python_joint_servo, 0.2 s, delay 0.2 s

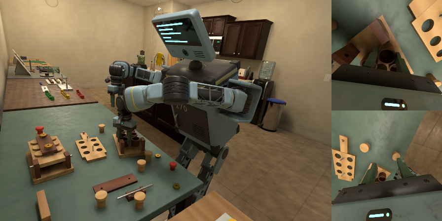R joints 129 83 -96 130 -83 96 -71, 352 -378 172, 0 0 -100, -88 -47 0, 55. L joints 124 -12 -115 78 -73 66 113, 425 -127 53, 0 0 -100, 47 -88 0, 46. Torso joints 435. Base. Camera 831 620 512, -64 -71 -31, -76 64 10
right.servo_j([2.244, 1.455, -1.676, 2.266, -1.446, 1.676, -1.248])
right.gripper.move(0.055)
left.servo_j([2.164, -0.215, -2.002, 1.368, -1.277, 1.157, 1.973])
left.gripper.move(0.046)
torso.move(0.435)
base.move(0.000, 0.000, 0.000)

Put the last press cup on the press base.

left.servo_j([2.158, -0.216, -2.007, 1.367, -1.282, 1.152, 1.974])
left.gripper.move(0.036)
